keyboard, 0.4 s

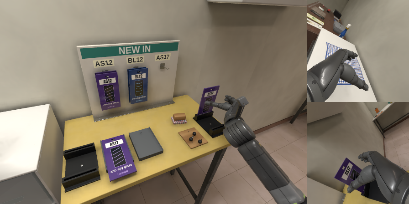R 302 358 565, -40 16 90, 91 0 41, 96, tips 15 -13 122, 22 105 124, 4 107 125, -13 107 121, -28 105 102. L -516 281 286, -39 18 90, 92 -1 40, 96, tips 15 12 123, 21 -105 124, 4 -106 126, -13 -107 122, -28 -105 102. Base. Head -24 29. Camera 502, 2 55 83, 100 -4 0

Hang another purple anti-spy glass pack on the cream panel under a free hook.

R> a2 L> x1
